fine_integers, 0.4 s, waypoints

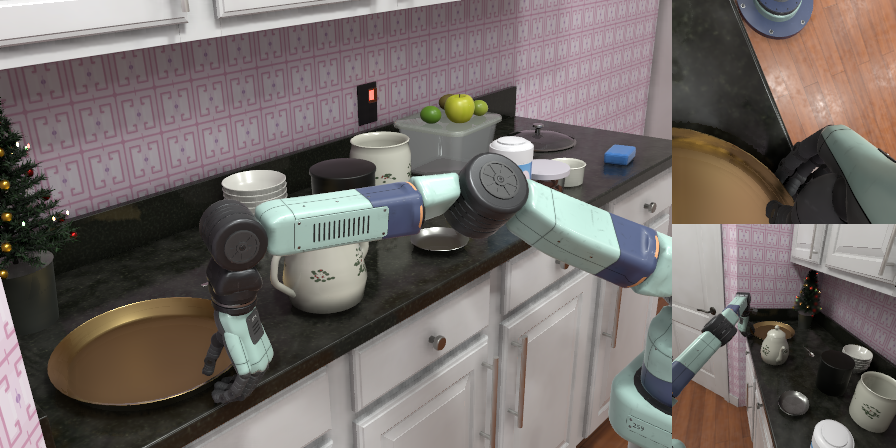R 638 -424 22, 34 -59 -73, -37 64 -68, 13, tips 15 32 124, 21 62 125, 4 58 124, -13 61 121, -28 64 110. Camera 1059 313 583, -62 -69 -38, -73 68 -5
63845,-42366,2250,-7135,26644,-10429,1293,1472,3210,12425,2077,6208,12489,417,5800,12359,-1271,6146,12141,-2800,6387,10952

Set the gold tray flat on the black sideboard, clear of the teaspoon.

61255,-40804,6538,-6195,26211,-11878,5226,1472,1404,12426,2078,7899,12501,414,8449,12506,-1282,7994,12134,-2746,8011,10958
